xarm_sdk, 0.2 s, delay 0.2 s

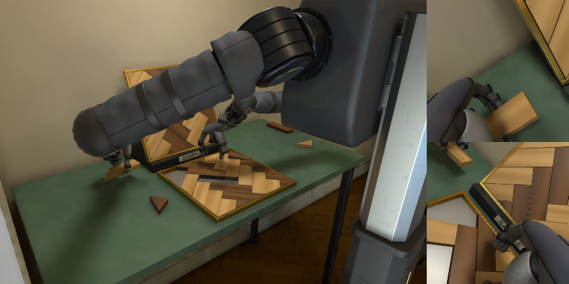R 466 -10 876, 0 1 -100, 97 26 0, 51, tips 14 14 124, 24 80 125, 6 80 125, -10 40 64, -21 39 59. L 613 259 864, 0 0 -100, -100 -7 0, 39, tips 15 -19 124, 23 -73 125, 7 -74 125, -10 -42 57, -22 -41 51. Base. Camera -255 657 1339, 67 -63 -39, -68 -73 1
right.set_servo_cartesian([465.9, -9.8, 875.5, 179.9, -0.4, 104.9])
right.set_gripper_position(454)
right.move_thumb(14.4, 13.5, 124.4)
right.move_index(23.7, 79.6, 125.4)
right.move_middle(6.4, 80.1, 125.5)
right.move_ring(-10.0, 40.2, 63.8)
right.move_little(-21.4, 39.1, 59.3)
left.set_servo_cartesian([612.6, 258.6, 863.8, -179.9, -0.1, -86.1])
left.set_gripper_position(347)
left.move_thumb(14.6, -19.3, 124.1)
left.move_index(23.4, -73.4, 125.1)
left.move_middle(6.5, -73.6, 125.3)
left.move_ring(-10.2, -41.5, 56.5)
left.move_little(-21.7, -41.4, 51.3)
base.move(0.0, 0.0, 0.0)

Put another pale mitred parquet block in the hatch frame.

right.set_servo_cartesian([488.2, -123.4, 874.1, 180.1, -0.1, 81.7])
right.set_gripper_position(457)
right.move_thumb(15.4, 13.5, 124.4)
right.move_index(23.7, 79.8, 125.4)
right.move_middle(6.3, 79.8, 125.5)
right.move_ring(-10.0, 40.2, 65.8)
right.move_little(-21.0, 39.1, 59.6)
left.set_servo_cartesian([563.1, 252.4, 874.4, -180.0, -0.1, -77.5])
left.set_gripper_position(217)
left.move_thumb(15.6, -34.0, 121.2)
left.move_index(22.7, -66.2, 124.0)
left.move_middle(6.3, -66.7, 123.7)
left.move_ring(-10.3, -42.6, 56.0)
left.move_little(-21.0, -40.6, 51.9)
base.move(0.1, 0.0, 0.0)
